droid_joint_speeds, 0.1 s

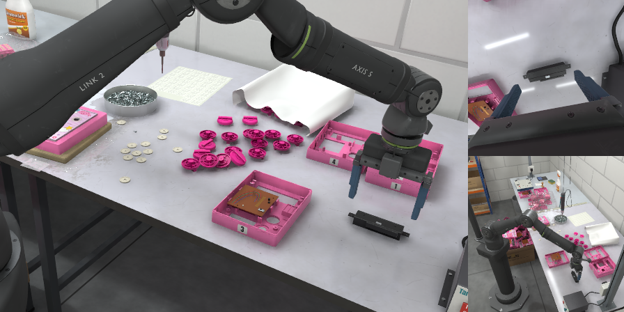R joints -5 65 49 0 66 -40, 738 58 816, 0 0 -100, 71 -71 0, 109. Camera 199 -626 1364, 28 82 -50, 96 -28 8

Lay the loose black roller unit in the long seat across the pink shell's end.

[0.00, 0.08, 0.01, 0.00, -0.09, 0.00, 0.01]
